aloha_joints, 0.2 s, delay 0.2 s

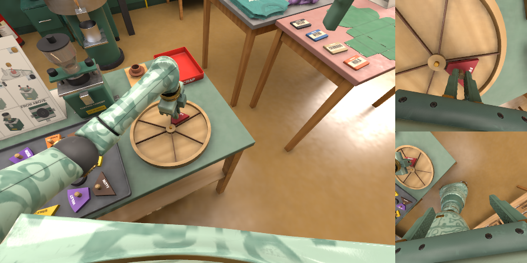R joints 135 46 -92 110 -103 132 -160, 362 -197 1285, 0 0 -100, 0 -100 0, 110. L joints 44 11 -41 79 69 -118 -26, 527 115 858, 12 -3 -99, 97 -21 13, 13. Torso joints 375. Base. Camera 122 5 1397, 53 4 -85, 8 -100 0
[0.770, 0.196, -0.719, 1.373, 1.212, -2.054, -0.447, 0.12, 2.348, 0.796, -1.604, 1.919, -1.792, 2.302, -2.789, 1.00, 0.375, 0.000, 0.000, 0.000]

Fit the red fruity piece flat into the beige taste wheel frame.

[0.756, 0.202, -0.724, 1.371, 1.194, -2.027, -0.462, 0.00, 2.348, 0.796, -1.603, 1.919, -1.792, 2.302, -2.789, 1.00, 0.375, 0.000, 0.000, 0.000]
